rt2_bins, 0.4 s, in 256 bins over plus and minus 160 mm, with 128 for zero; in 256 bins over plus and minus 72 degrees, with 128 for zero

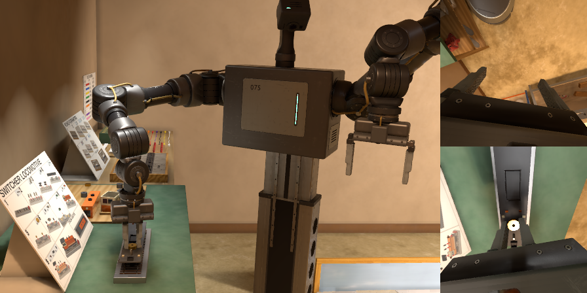R 533 -240 72, -1 0 -100, -71 70 0, 23. L 439 367 349, 0 0 -100, 0 100 0, 110. Base. Camera 1477 489 605, -88 -44 -21, -45 89 4

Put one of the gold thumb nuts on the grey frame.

0 128 129 128 128 128 43 167 128 128 128 128 128 128 0 128 128 128
